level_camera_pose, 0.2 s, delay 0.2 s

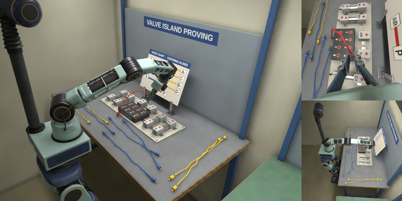R 4 751 1396, -42 87 27, 55 0 84, 16. Base. Camera 899, 1 48 88, 100 -2 0
R501688599458587527555500584016 B500500500

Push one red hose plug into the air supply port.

R499692611461580546576500565000
